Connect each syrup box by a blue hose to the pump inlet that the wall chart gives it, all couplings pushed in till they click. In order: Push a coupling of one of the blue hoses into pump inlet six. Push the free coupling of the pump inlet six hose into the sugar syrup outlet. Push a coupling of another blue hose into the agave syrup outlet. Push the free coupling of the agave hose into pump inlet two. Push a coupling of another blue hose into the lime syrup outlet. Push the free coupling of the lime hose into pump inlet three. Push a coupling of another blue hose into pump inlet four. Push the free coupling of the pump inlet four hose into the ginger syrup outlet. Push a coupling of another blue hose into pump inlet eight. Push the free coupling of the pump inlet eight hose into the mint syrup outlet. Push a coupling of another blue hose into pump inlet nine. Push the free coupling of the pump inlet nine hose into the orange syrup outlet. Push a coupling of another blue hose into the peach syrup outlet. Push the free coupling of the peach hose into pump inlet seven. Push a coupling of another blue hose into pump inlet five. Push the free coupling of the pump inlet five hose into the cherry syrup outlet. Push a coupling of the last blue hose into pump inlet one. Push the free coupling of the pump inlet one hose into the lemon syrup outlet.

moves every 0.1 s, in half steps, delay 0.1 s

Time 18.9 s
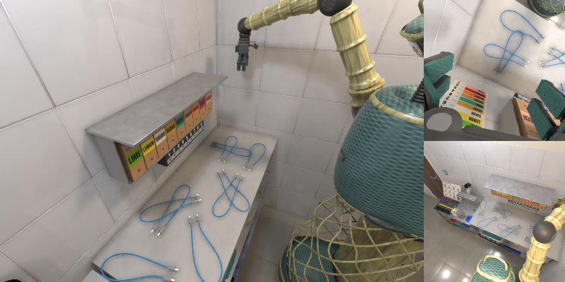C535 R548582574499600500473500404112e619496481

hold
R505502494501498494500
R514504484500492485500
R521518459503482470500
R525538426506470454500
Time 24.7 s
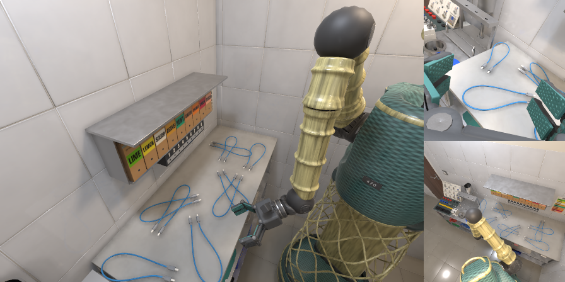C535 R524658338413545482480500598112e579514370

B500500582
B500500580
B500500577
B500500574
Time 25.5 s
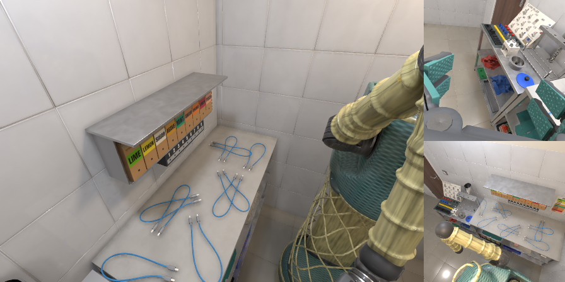C535 R569658274429545446439500579112e604514326

B500500551
R499500502 B500500546
B500500540
B500500533
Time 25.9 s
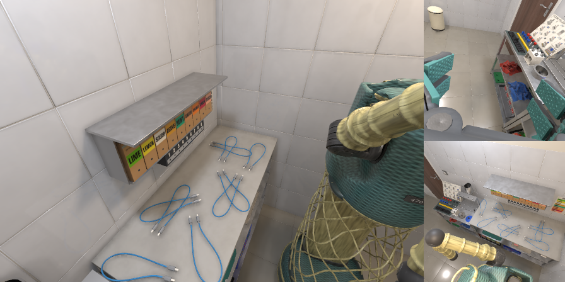C535 R589658258438545436428500570112e616514315

R499498502 B500500527
B500500520
R499500502 B500500513
R497500501 B500500506
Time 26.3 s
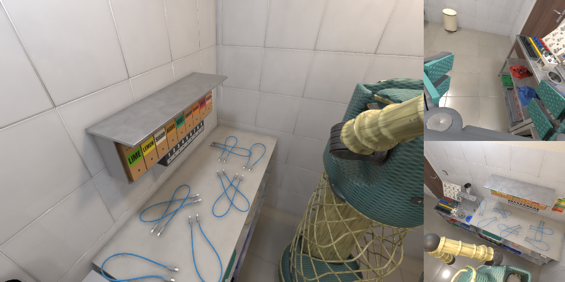C535 R598658252442545432424500565112e622514311

B503500502
R499500502 B510500500
B519500499
B527500499
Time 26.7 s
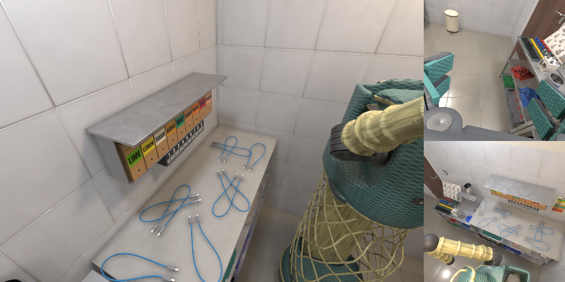C535 R597657249442545432424500565112e620514307

B535500500
B543500500
B550500500
B555500499
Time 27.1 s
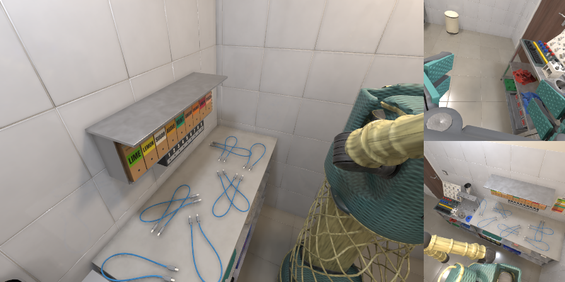C535 R592657231442545432424500565112e615514289

B560500499
B563500500
B564500500
B564500500
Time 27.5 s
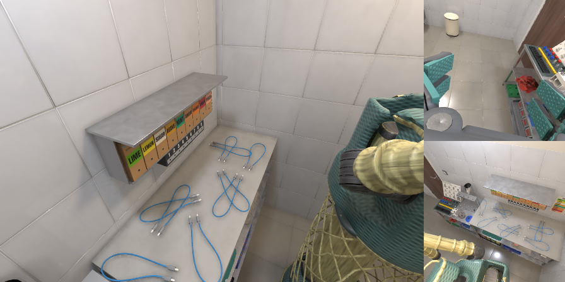C535 R584658205442545432424500565112e608514264

B564500500
B562500500
B558500500
B553500500
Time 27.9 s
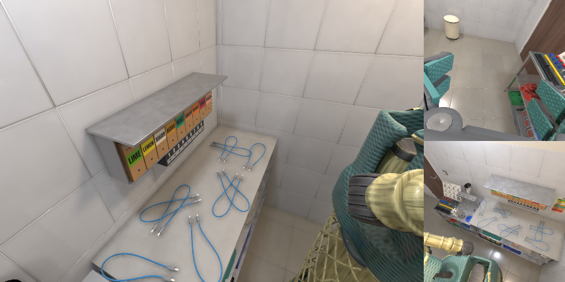C535 R576658179442545432424500565112e600514238

B548500499
B541500499
B533500500
B525500500
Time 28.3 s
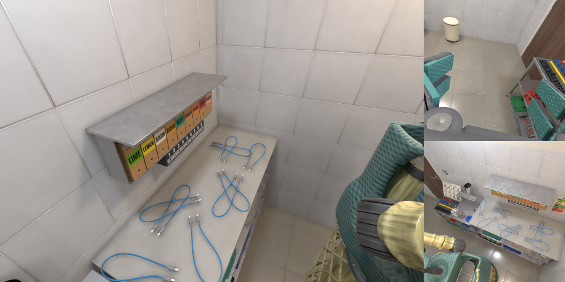C535 R571658162442545432424500565112e595514221

B516500500
B507500500
B501500498
B500500492
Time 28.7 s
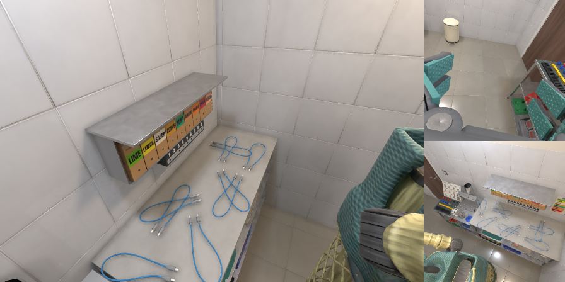C535 R569658158442545432424500565112e593514217

B500500485
B499500479
B499500473
R498498504 B500500467
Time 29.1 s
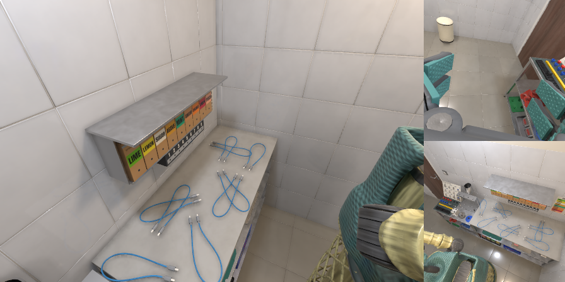C535 R561658164438545436428500570112e588514221

B500500461
B500500456
B500500451
B500500445
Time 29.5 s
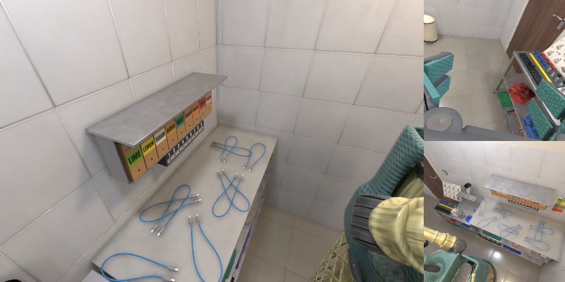C535 R542658178430545445438500578112e577514231

R501498503 B500500440
B500500436
B500500433
B500500429
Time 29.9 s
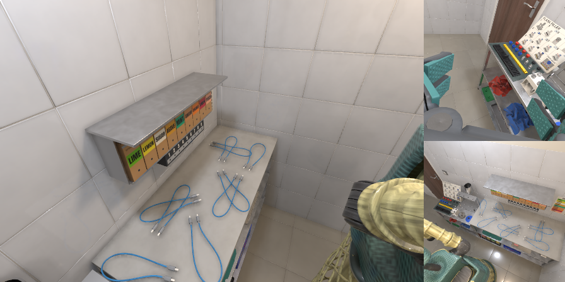C535 R519658203421545459454500589112e563513249

B500500426
R499500502 B500500422
B500500420
B500500418
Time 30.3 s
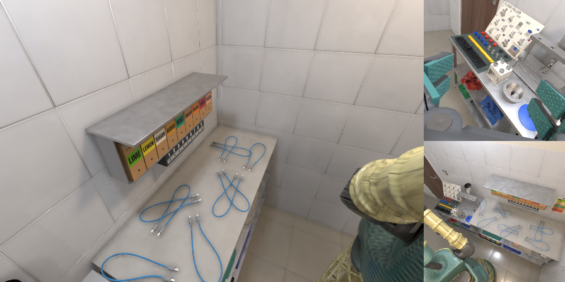C535 R501658234414545476473500596112e554514266

R502498501 B500500417
B500500416
B500500415
B500500415
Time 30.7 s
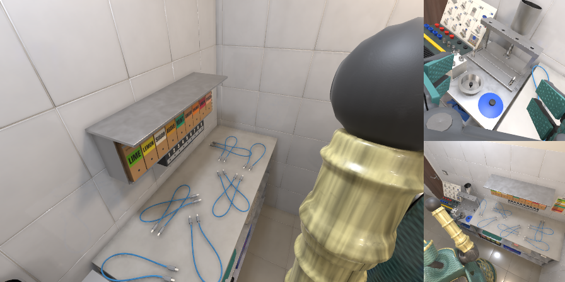C535 R486658282411545501501500600112e546513301

B500500415
B500500416
B500500418
B500500420
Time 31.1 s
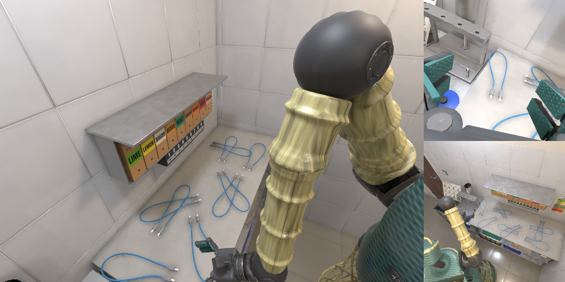C535 R485658327414545524527500596112e548513330

B500500422
B500500424
B500500427
B500500431
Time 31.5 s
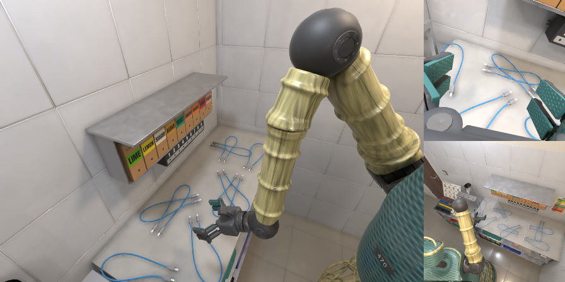C535 R494658367422545543548500588112e556513356

B500500435
R499500497 B500500440
B500500444
B500500449
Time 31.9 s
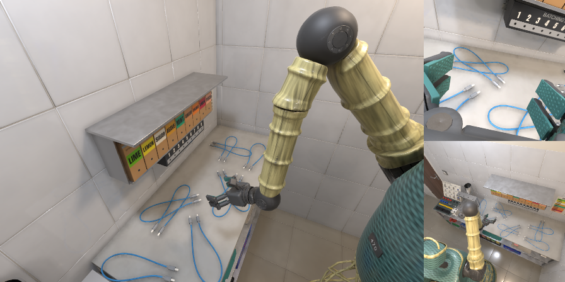C535 R508658397431545557563500577112e566514374

B500500454
R499498497 B500500460
B500500465
R499500497 B500500471
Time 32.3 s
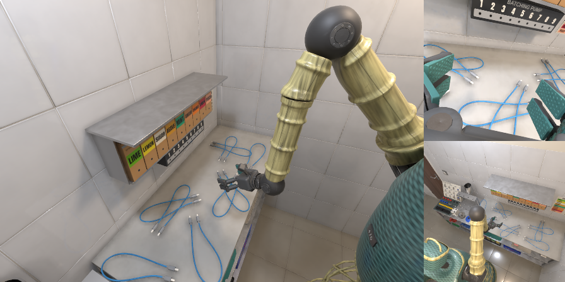C535 R520657415439545565573500569112e575513385

B500500477
B500500484
R499500497 B500500490
hold
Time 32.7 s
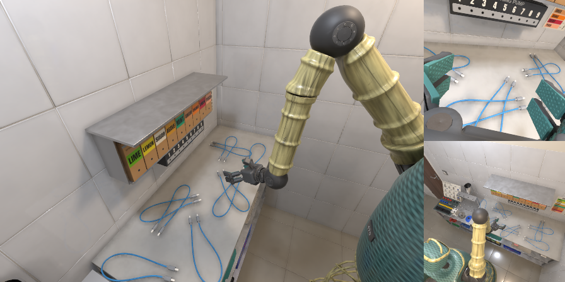C535 R526658422442545568576500565112e579514389

R499498497
hold
hold
R500500500
hold
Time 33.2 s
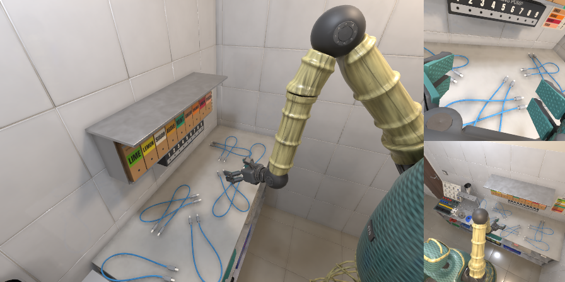C535 R526658422442545568576500565112e579513389

hold
R500508500500502500460
R498522504502508501460
R494554513509524504460
R492584523516542508500e399610467
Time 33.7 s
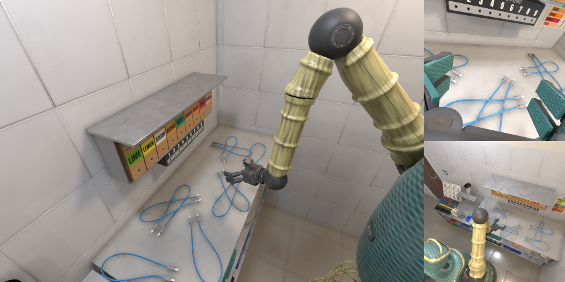C535 R525661423445544571579500561112e572520387

R488598530523552508500e389638464
R490594535527558508460e401646481
R498580543521564507460e432636548
R506566553511570509475e463610586
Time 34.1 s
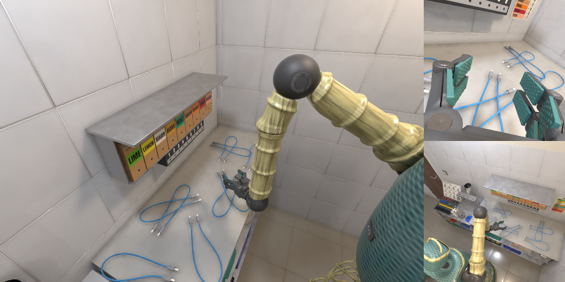C535 R523681430476528593597498525064e553549387

R511546567497570507500e491572597
R511532567486566507500
R514518561482558505500e515520577
R517518554484548501500
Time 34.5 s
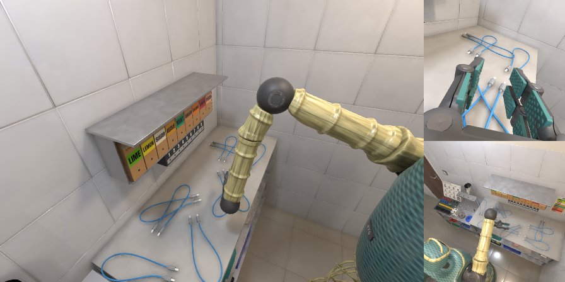C535 R525690444524532592596503474042e553560406

R513518539489532499500
R511518525495520497500
R506510511
hold
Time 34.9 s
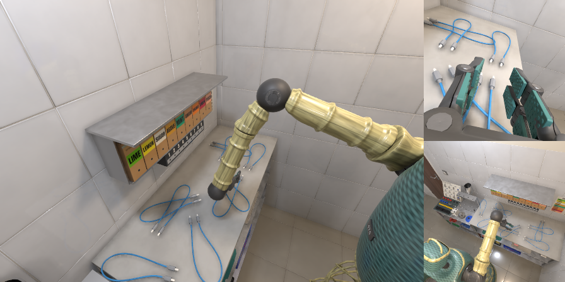C535 R528694452544537582588500453042e554565414

hold
hold
R506514507
R514528517
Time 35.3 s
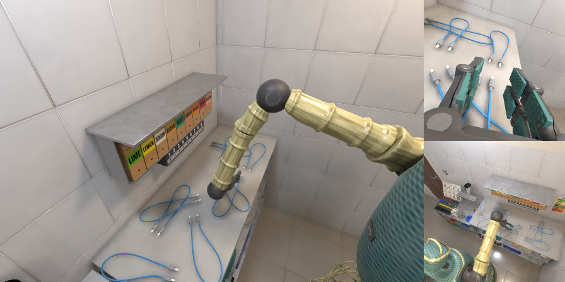C535 R528694452544537582588500453042e554565414

R524544529e499532522
R528554535499500502500e500540529
R521546532e499534522
R513528519e499522513
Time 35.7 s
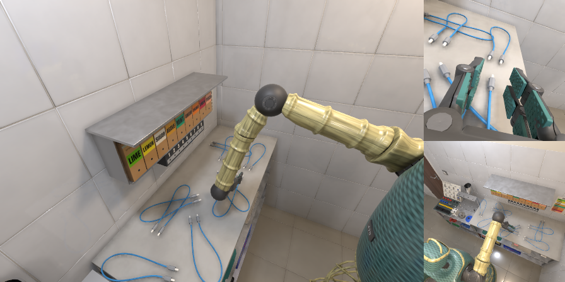C535 R533704458544538582588500453042e554573419

R506510507
hold
hold
R507514508500500500487
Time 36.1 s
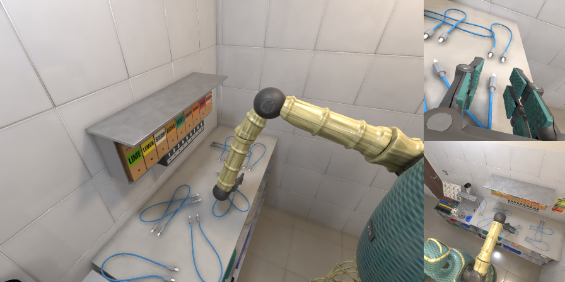C535 R534707460543538582588500453042e554574419

R516526518
R522534523
R522534523e501528516
R519530520500498500500e501526516
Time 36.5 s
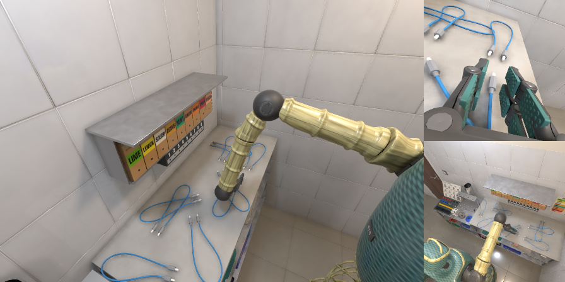C535 R538712464543538582588500453029e554579422

R512522517
R505510509
hold
hold
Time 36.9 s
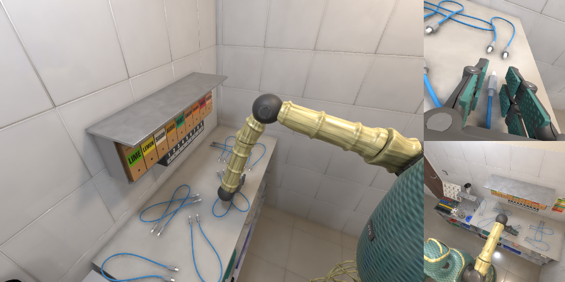C535 R540717467543538582589500454029e554581423

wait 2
R500502500
R501504503
R503506503501502498500
R505508504
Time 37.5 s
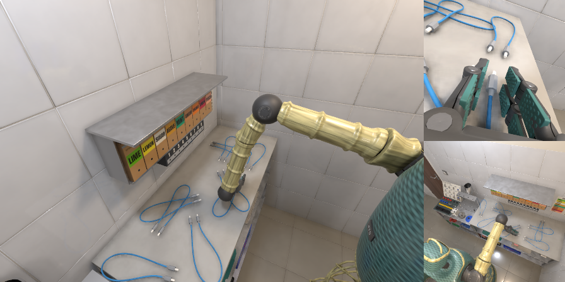C535 R540717467543538582589500454029e554582424

R504508506
R500500500
hold
hold
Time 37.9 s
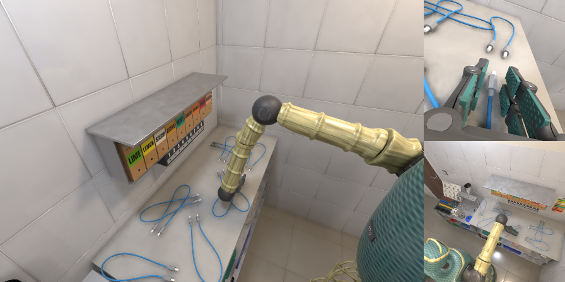C535 R540718467544537582588500453029e553582423

hold
hold
hold
R500500500500500500471
hold
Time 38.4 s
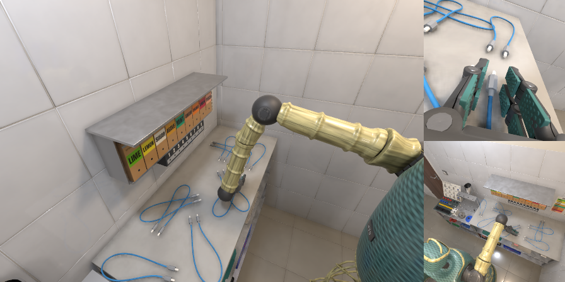C535 R540718468544537582588500453029e553583423

hold
hold
hold
hold
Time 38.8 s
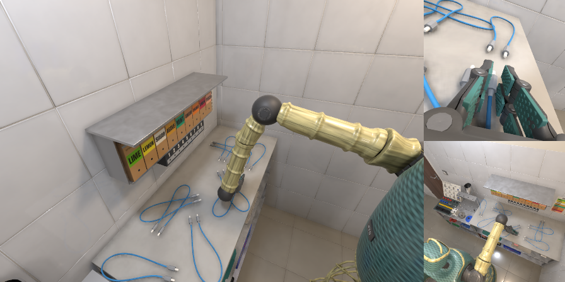C535 R540718468544537582588500453016e553583423

R501494498
R502476496
R500450496
R500412491e520420496
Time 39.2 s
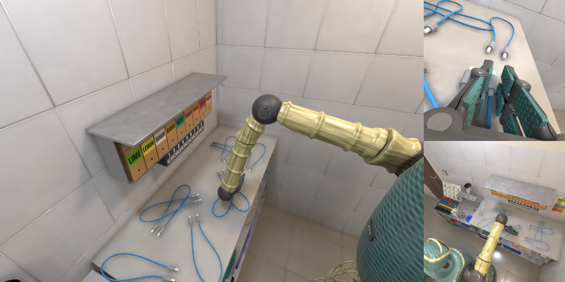C535 R540714467543537582588500453016e554577422

R499378488e531392495
R496360485e540380490
R494356484e546380486
R490354484503500499500e549384479
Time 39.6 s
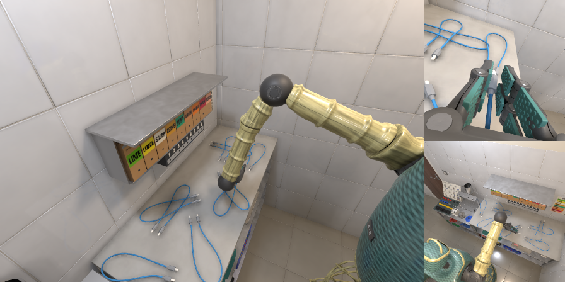C535 R540688465543538582589500454016e562552421

R485354484503496499500e551388471
R485354484505490498500e554392463
R488354483506484496500e557394458
R488356483509478495500e564396452
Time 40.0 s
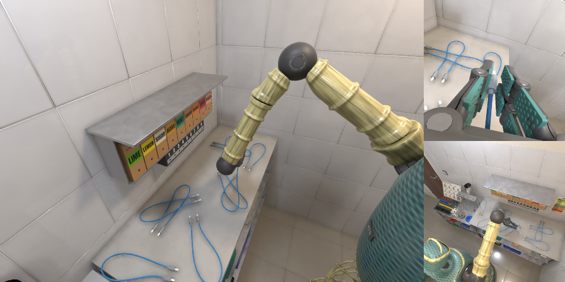C535 R537657461538536585591500459016e575528413

R487356485511472496500e572398449
R487356485510470498500e581400447
R487356485510468498500e591402450
R487358485509464500500e600410456
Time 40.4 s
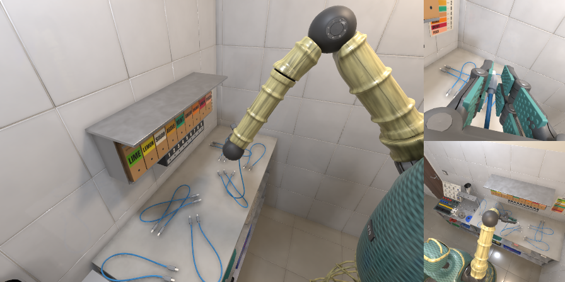C535 R534625458520529594598500479016e593506402

R483358488511462501500e609416460
R481358489512460503500e613426466
R478360490515458505500e614434471
R473360492517456506500e612446477
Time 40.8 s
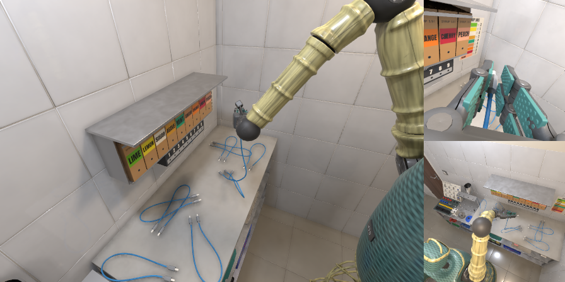C535 R530594455491521597600502509016e617489395

R467364496519456507500e608458486
R457370498519456507500e595470500
R448374503521456507500e582480513
R438380507522456510500e569490527
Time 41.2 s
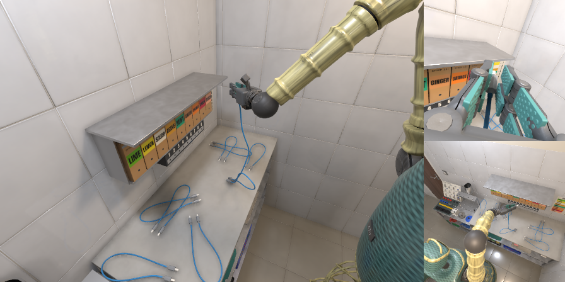C535 R522564454460506591591503540016e638482394

R428386509520456509500e554500540
R422386508517458510500e545504551
R425388505516462509500e535508558
R436402499512468508500e528510550
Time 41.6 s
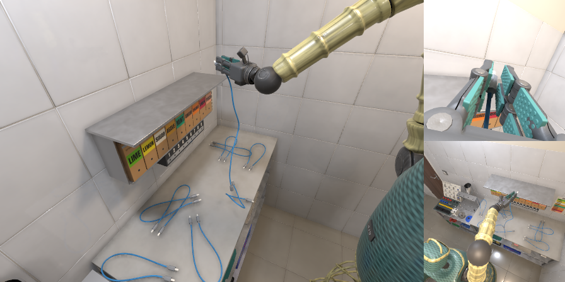C535 R507539455434491575575501566016e648482403

R451418497507476508500
R467442496504484506500
R479466497503490503500
R489486499
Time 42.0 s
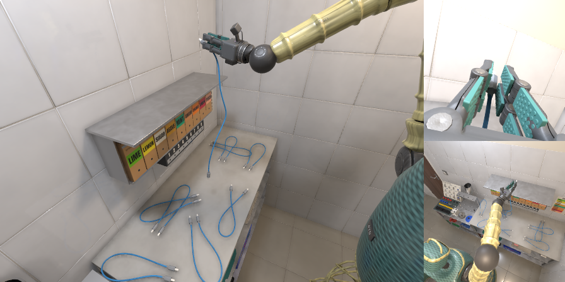C535 R498523455424484563564500577016e651483408

hold
R500500500
hold
hold
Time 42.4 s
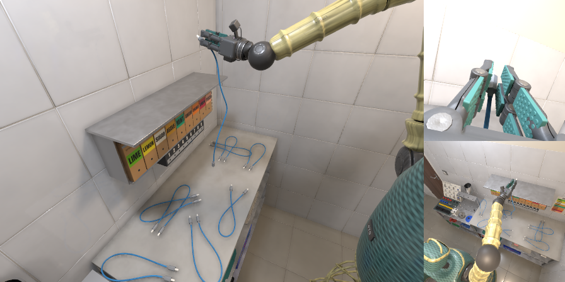C535 R497522455423484562563500578016e651484408

hold
hold
hold
hold
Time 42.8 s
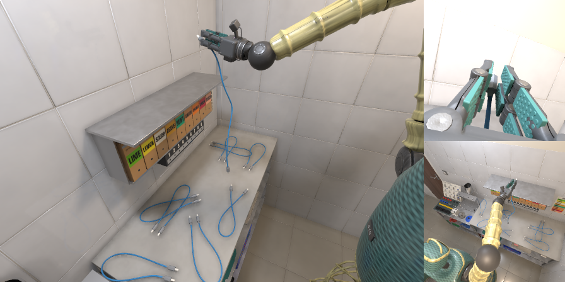C535 R497522455423484562563500578016e651484408

hold
hold
hold
hold
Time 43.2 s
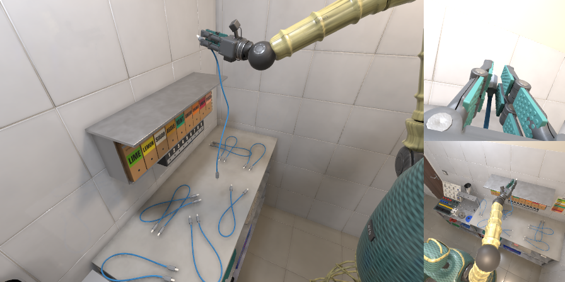C535 R497522455423484562563500578016e651484408

hold
hold
hold
hold
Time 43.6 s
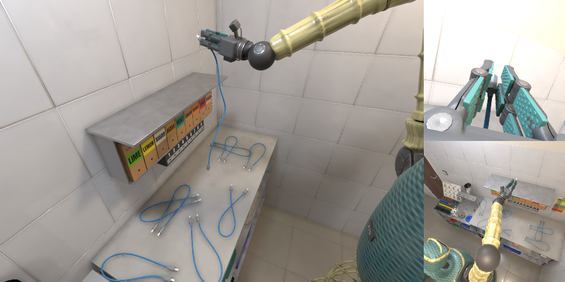C535 R497522455423484562563500578016e651484408

hold
hold
hold
hold
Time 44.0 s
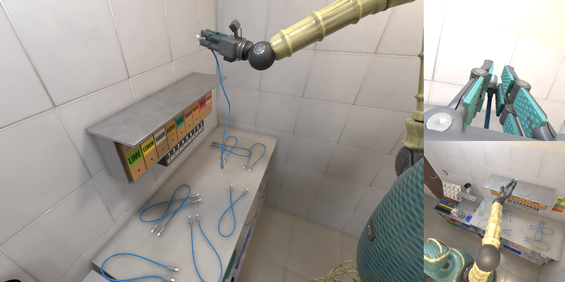C535 R497522455423484562563500578016e651484408

hold
hold
hold
hold
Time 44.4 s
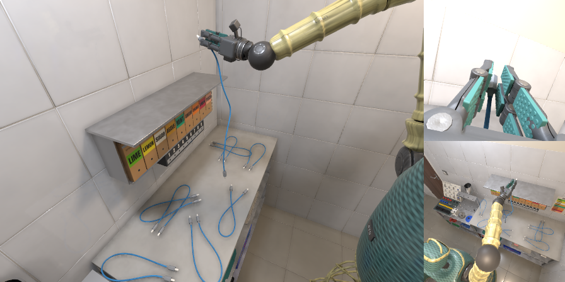C535 R497522455423484562563500578016e651484408

hold
hold
hold
hold
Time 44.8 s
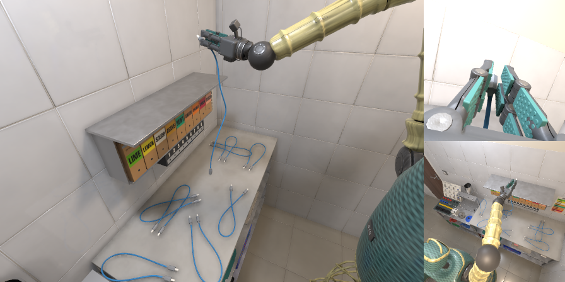C535 R497522455423484562563500578016e651484408

hold
hold
hold
hold
